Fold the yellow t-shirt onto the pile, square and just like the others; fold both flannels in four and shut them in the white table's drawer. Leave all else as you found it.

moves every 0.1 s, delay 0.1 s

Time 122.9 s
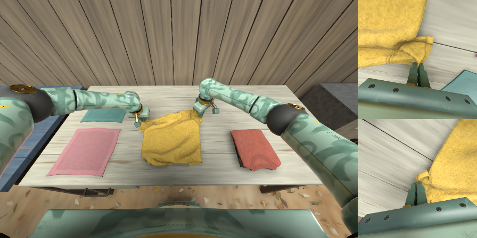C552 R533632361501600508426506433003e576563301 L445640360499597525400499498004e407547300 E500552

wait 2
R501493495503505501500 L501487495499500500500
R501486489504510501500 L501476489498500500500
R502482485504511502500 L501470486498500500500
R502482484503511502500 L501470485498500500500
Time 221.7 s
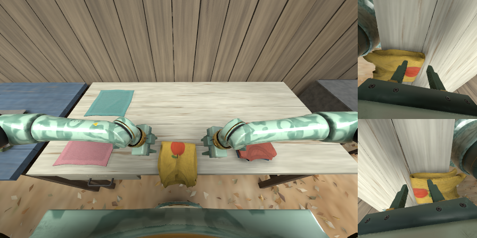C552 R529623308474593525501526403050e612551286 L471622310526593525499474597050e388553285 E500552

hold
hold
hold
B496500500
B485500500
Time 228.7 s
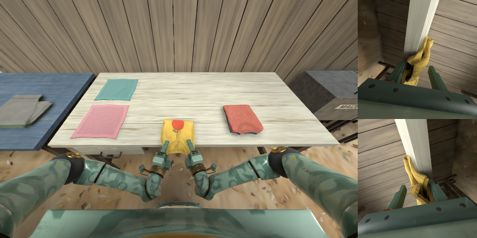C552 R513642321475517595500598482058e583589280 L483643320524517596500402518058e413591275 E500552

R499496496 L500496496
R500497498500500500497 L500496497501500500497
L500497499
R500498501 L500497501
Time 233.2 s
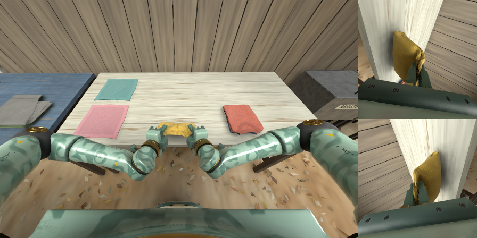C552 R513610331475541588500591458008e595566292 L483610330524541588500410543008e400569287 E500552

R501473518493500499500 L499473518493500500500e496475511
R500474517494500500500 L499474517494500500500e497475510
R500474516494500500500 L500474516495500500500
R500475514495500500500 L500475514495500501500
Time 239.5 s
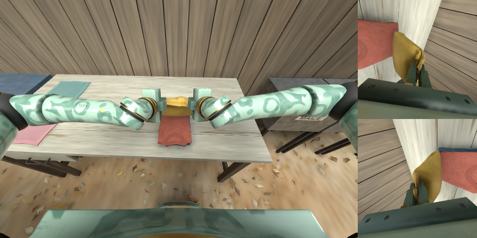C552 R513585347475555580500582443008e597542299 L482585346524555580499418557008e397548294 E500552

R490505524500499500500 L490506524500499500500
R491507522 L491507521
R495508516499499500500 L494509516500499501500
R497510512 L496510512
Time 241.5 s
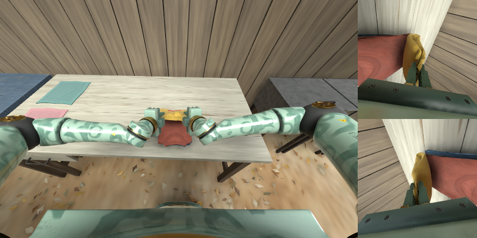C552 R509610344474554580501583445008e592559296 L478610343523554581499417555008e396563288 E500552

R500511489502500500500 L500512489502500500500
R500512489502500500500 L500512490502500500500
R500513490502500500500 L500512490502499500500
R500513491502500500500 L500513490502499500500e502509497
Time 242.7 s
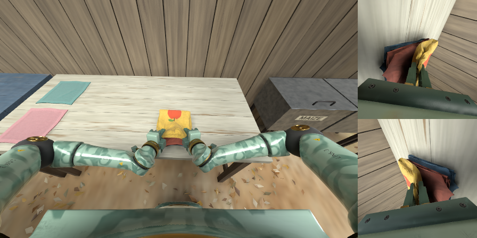C552 R509628334474545585501588453008e590574289 L479629332522546586499412547008e400577280 E500552

hold
hold
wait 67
R502504498501500500500 L501504498502500500500
R503508497502500500500 L502508497
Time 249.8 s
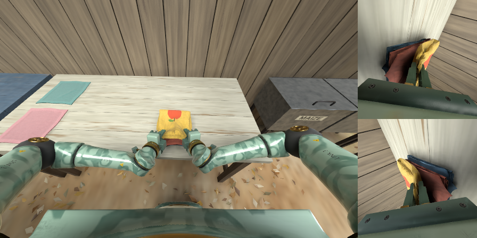C552 R509628334474546585501588453008e589574289 L479629332522546586499412548008e400577280 E500552

R503509496502500500500 L502510497502500499500
R502508497502500500500e497504498 L502509497502500499500
R502507497e498502500 L501506498502500500500
R502505498499500499500
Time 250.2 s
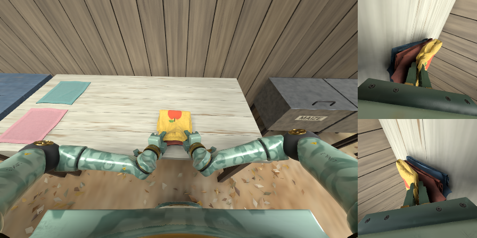C552 R510631333473542587500590457008e589577288 L479633331523543588499410544008e401580279 E500552

hold
hold
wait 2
R501500501499501500510 L500499501499500500505e501497503
R501499502499501500514 L500497502499500500514e501496504
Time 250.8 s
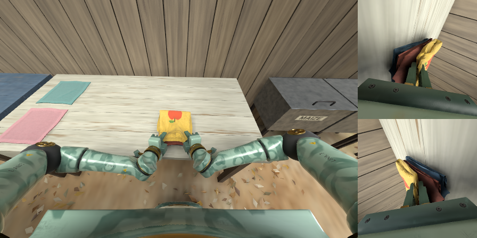C552 R510632332473542587501590457008e589577288 L480633331523542588499410543008e402580279 E500552

R501499502 L500496502e500497503
R501500501499500499504 L500498501499500500505e500499501
R501499501 L500498501e500499501
Le501499500
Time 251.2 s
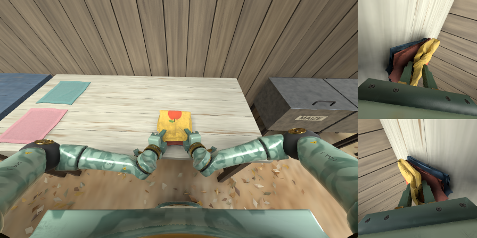C552 R510630333474542587501590457025e589576288 L480632331522542588499410543026e401579280 E500552

R502501497 L500500497
R502501493 L500500493
R502502487 L499501487
R502502483 L499501483
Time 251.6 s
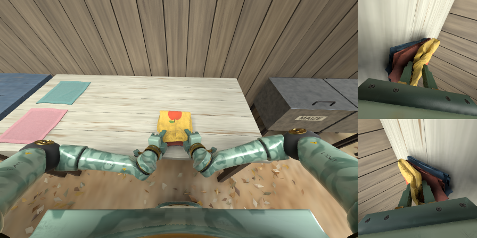C552 R511630331474542587501590457025e590577287 L480632330523542588499410544026e401580279 E500552

R502502481 L498501481
R503502481 L498501481
R503502481 L498501482500499500500
R503502482e503505495 L498501483e498505494
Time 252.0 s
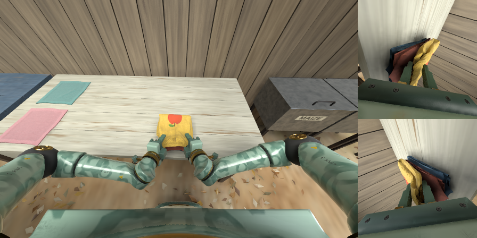C552 R511630325474542587501590457025e591579285 L480632323523542588499410543026e400582276 E500552

R503502483 L497501483
R503501484 L497500484
R503501483 L497500484
R504500483 L497499484
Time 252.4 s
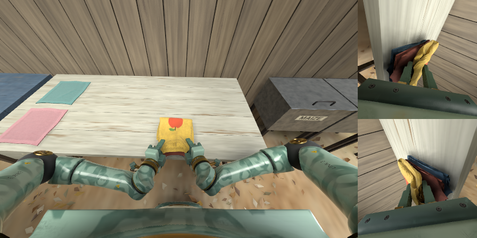C552 R512630317474542587501590457025e592582281 L479631315523542588498410543026e399584272 E500552

R505499485 L497497486
R506496487498500500500 L496495487498500500500
R506493487497500500500 L495492487497500500500
R507491488497500500500e507497498 L493489487497500500500e492495497
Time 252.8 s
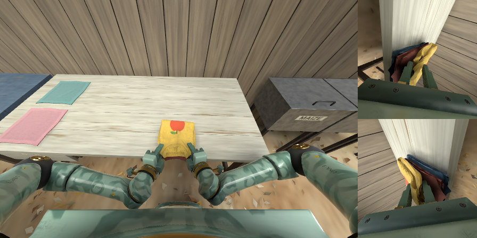C552 R513630312474543586501590456025e594583279 L478630310523543587499410544027e397585269 E500552

R508490488496500500500e509495499 L492487489496500500500
R508489490496500500500e509495498 L492488491496500500500
R505492494e506497498 L495492494
hold
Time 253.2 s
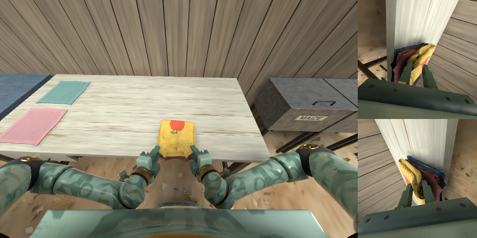C552 R517625306474548584501587450025e599581278 L474625304523548585499413550027e392582268 E500552

L500499500
hold
hold
hold
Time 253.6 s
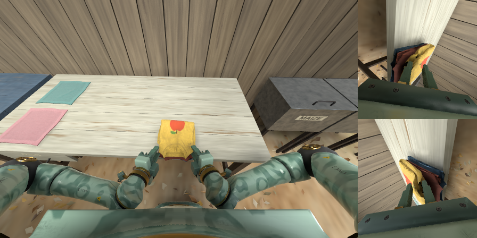C552 R517625306474548584501587450025e599581278 L474625304523548585499413549027e392582268 E500552

R505500495 L495500495
R511500491 L490500491
R514500490 L488500491
R513499492 L489500493499500500500
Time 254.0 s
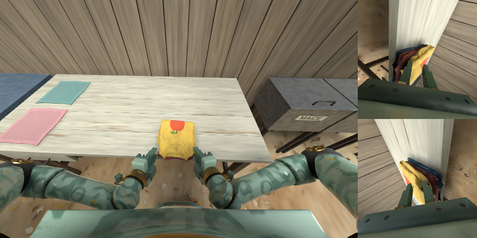C552 R521625303474548584501587451025e602581276 L471625302523548585499413549027e389581266 E500552

R512499496499501500500 L489499497
R512498499497501500509 L488498501498500500508
R513494502494502500500 L488494504495501501500
R513489504491503500510 L489489507491503501519
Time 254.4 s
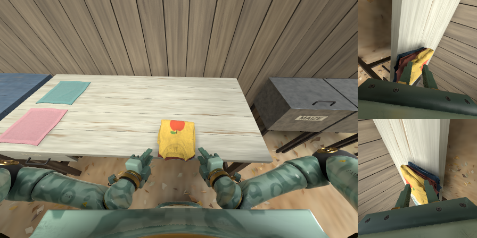C552 R526623303475552582500584446034e607577274 L466624302523552583499415553035e384576264 E500552

R513484506488504500500e512479506 L490485510487504501500
R511483507486504500500 L491483511486505501500
R507488505491502500500 L494488506491503500500
L498495502
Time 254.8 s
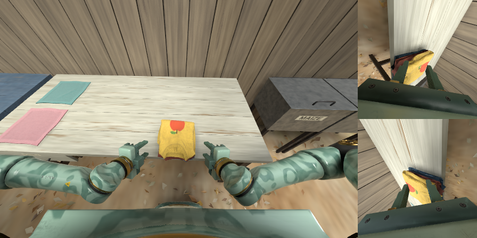C552 R531618305479565573497574433044e612569276 L462618305527565571503426567046e378563267 E500552

hold
hold
R494496507494501500505 L506496507494500501504e506493515
R488492513488501500509 L512492515488500502508
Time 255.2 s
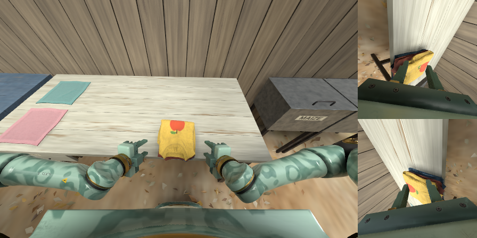C552 R530617305479566572497574432044e612569276 L462618306527566570503426568047e378563267 E500552

R485491517486500499500 L515492519486500502500
R486493516486500499504 L515494517486500502504
R487495514486500500500 L514496515486500502500
R488497514486501500500 L514497516486500502500
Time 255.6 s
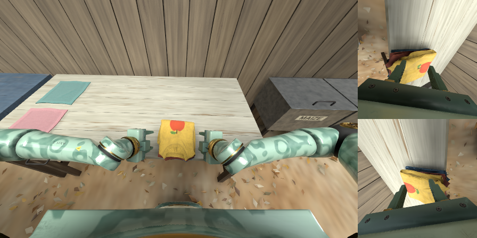C552 R524614313480581556497556417057e606562286 L470614314525581554504444583058e385556281 E500552

R488498515486501500500 L513499516486500502500
R489499515486500500500 L512501516486499502500
R489500515486500500500 L511501516486499502500
R490501515486500499503 L511501515486500502503
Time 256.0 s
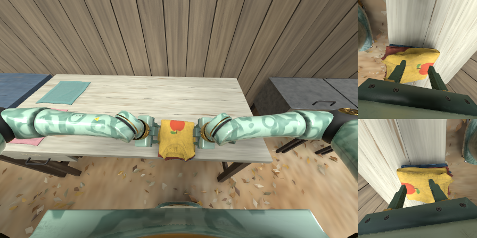C552 R519614320481590538496538408057e601557293 L475614321522591536504462593058e393551290 E500552

R490504516485500499500 L511505516485500502500
R490509517484500500500 L511510518484500502500
R490514517483500501500 L511515519483500502500
R491517517484500500500 L510518517483500502500
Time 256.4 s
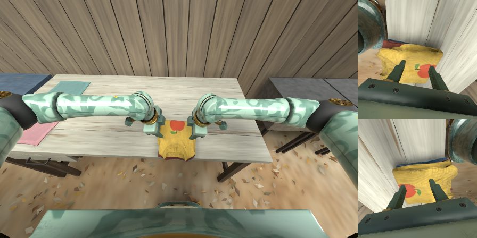C552 R514617327481597515496515401060e593555297 L480618329520597514505485599061e403549297 E500552

R493518513487500500500 L508519513487500502500
R495517509491500500500 L505517508491500501500
R498514504 L502515503
R499511501499501500500 L501512501
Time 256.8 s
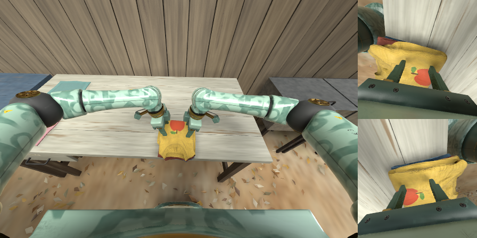C552 R512624331481598501496500400060e587557299 L483624333519598499505500600061e410551300 E500552

R500510499 L500511500
R500510499 L499510500
R500508500 L500509499
R500506500500500500497 L500508499
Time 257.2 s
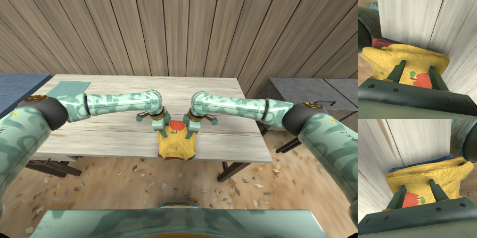C552 R512629331481598501495500400060e585561299 L483630333519598499505500600061e412555299 E500552

R501504499500500500496 L500505500
R500501499500500500509
hold
hold
R500500500
